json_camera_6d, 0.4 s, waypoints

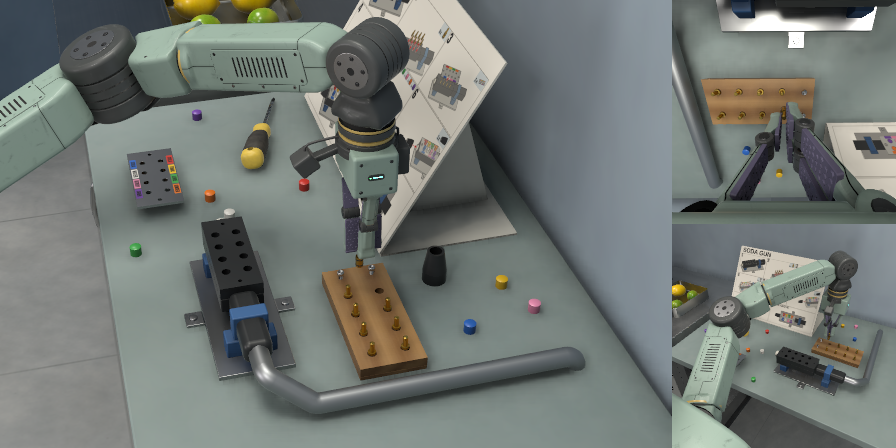R 34 21 1329, 0 80 60, -24 -58 77, 5. Camera 905, 0 -80 -60
{"arm": {"position": [0.034, 0.021, 1.329], "rotation": [-0.970, 0.147, -0.195, -0.244, -0.584, 0.774], "gripper": 0.005}}

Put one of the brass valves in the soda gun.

{"arm": {"position": [-0.080, 0.007, 1.301], "rotation": [-0.968, 0.149, -0.203, -0.252, -0.582, 0.773], "gripper": 0.000}}
